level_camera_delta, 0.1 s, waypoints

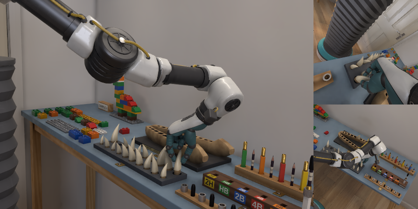R 77 337 917, -2 99 11, -95 -6 31, 2, tips 15 34 124, 16 59 125, 6 44 71, -10 40 63, -21 39 56. Base. Camera 1195, 1 20 98, 100 -4 0

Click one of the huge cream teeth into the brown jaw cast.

R500467509501501499499t501510497i501491497m500500497r500500499l500500498 B500500500
